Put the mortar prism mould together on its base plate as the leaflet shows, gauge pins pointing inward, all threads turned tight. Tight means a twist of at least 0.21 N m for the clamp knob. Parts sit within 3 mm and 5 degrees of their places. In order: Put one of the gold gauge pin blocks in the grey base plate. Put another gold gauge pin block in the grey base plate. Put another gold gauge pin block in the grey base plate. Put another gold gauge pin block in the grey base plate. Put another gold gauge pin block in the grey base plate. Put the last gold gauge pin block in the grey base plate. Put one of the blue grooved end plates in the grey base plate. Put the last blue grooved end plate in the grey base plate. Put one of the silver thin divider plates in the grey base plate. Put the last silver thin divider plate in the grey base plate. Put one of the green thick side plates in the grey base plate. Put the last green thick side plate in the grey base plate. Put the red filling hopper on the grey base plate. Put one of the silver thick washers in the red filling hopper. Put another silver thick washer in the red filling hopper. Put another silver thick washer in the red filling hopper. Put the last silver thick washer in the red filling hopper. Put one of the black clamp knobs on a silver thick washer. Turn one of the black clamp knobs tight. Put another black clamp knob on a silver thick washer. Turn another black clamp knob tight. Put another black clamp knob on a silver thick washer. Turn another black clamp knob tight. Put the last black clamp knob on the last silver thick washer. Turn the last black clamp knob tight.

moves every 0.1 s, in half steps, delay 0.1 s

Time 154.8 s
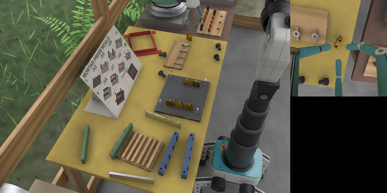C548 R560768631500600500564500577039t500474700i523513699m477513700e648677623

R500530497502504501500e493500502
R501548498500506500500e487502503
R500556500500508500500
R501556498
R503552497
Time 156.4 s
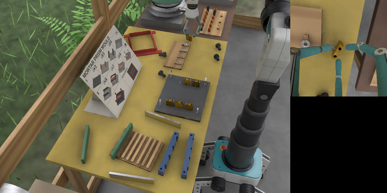C548 R560785631500600500567500574033t500477700i520512699m480511700e643679624

Rt500506500i491495500m505497500
Ri496498500
Rt500503499i499499499m502498499
Rt500511497i493495497m511493496
Rt500518494i484489493m520488492
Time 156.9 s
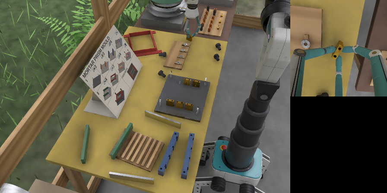C548 R560785631500600500567500574016t500486700i512508699m488508700e643679624

Rt500522491i478485489m523485489
Ri484485491m515485492
Rt500519492i488486493m510485493
Ri488485493m510484493
R500484497t500520492i488484493m510483493
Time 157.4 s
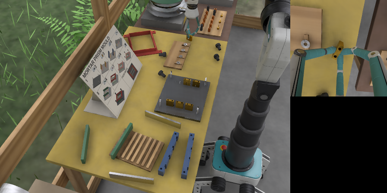C548 R560785631500600500567500574006t500487699i505506697m496507697e643680624

R500464497
R497438485502498501500
R493414458500496500500i489484493m509483493
R483416421500490500500
R470440382498486499500i490484494m508483494
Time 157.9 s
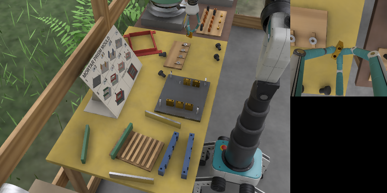C548 R559776628499600500566500575006t500486699i505505697m496505697e645678624

R462470354498482499500
R459488339497482500500t500522492i491484494m508483494e441502503
R460494335499482502500i484488491m517488491e429498501
R460496335499480502500
R462496336497480500500
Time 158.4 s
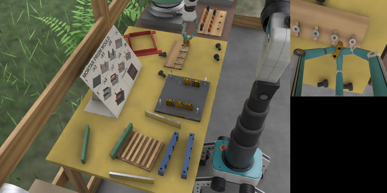C548 R551771598499600499557501582006t500486699i505506697m496506697e636678624

R462498336497480500500
R460496335496480502500
R461496333496480502500t500520492m516485491e382508473
R461496333496480502500
R460498335497480500500
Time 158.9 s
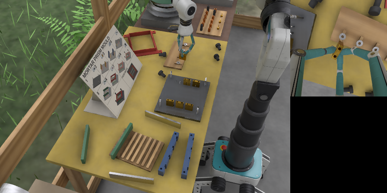C548 R543770564499600498544502590006t500487699i505506697m496506697e613679621

R462500342499482502500
R466504355499484502500
R475512383497486503500e411514447
R483524421
R493528455
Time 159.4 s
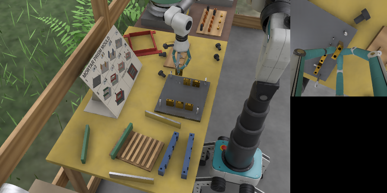C548 R536772534499600497533503594006t500487699i505506697m496506697e587682609

hold
hold
hold
hold
R500502497
R500506497
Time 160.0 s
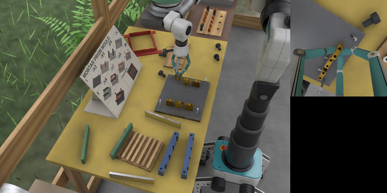C548 R535775531498600496532504595006t500487699i505506697m496506697e583684606

R501510496
R501510496
R503514497497500500500
R503516500496500502500
R503520503493500502500t500520493i484486491m515484491
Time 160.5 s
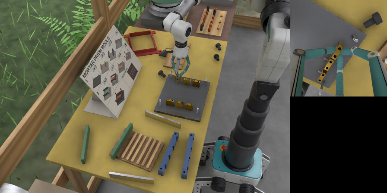C548 R535778530498600495532505595006t500487699i505506697m496506697e583685606

R503518503493500502500
R503518503i484488492m516487492
R502516501497500500500
hold
hold
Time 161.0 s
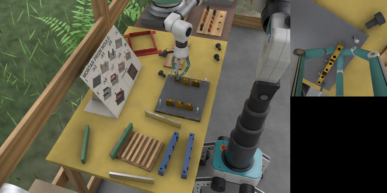C548 R535779530497600491531509594006t500487699i504506697m497506697e585687608

hold
R503504503
R503496503
R504488501500500500500
R503482500
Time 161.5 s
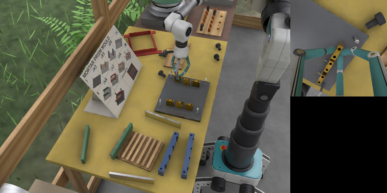C548 R535779530497600491531510594006t500487699i504506697m496506697e586687608

Rm516486491
R503486497
hold
hold
hold
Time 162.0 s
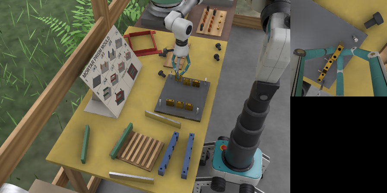C548 R535777531497599490531510594006t500487699i504507697m496507697e586686609

R501500496
R501502496
R501506496
R503506497
R503510497
R503512497
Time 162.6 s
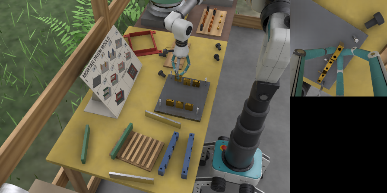C548 R535778531497599490531510594006t500487699i504507697m496507697e586686608

R503510497
hold
hold
hold
R500498497
hold
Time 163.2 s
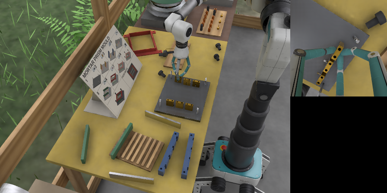C548 R535780530497599490531510594006t500487699i504507697m496507697e586687608

R501502498496500502500
R503510500492500504500
R504512501489500504500
hold
R501502498
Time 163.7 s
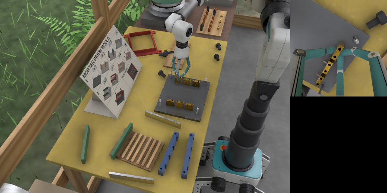C548 R535782531496599487531514594006t500487699i504507697m496507697e589688609

hold
hold
Ri485487492
Rt500513495i491490495m509490495
Rt500501499i504498500m496497500
Rt500493500i512503502m487503502
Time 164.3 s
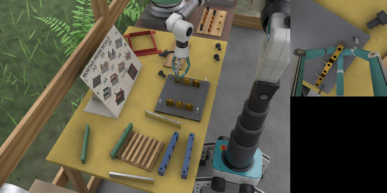C548 R535782531495599485531515594006t500487699i504507697m496507697e590689610

Rt500493500i513503502m486503502
Rt500493501i512503502m487503502
Rt500498501i505502501m495502501
Ri501501500m499501500
Rt500501500i499500500m501500500
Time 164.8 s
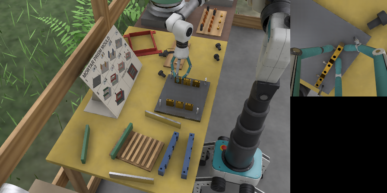C548 R535782531495599485531516594030t500479700i519511699m481511700e590689610

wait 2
R501484498
R501470498
R500448497
R501434496
R501436496
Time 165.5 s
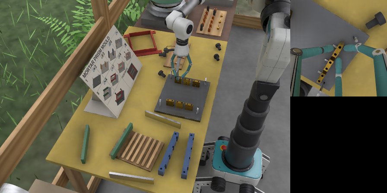C548 R535777531495599485531516594029t500479700i518510699m482510699e590687611

R503448497e506470508
R503468497e506478508
Re505490504
hold
hold
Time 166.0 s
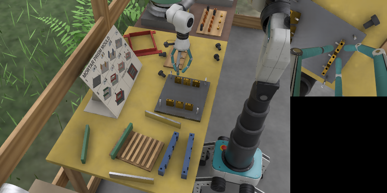C548 R535769531495599485531516594029t500479700i518510699m482510699e590682611

R501498498
hold
B500500502
B499501507
B498503515
B497505523
B496506531
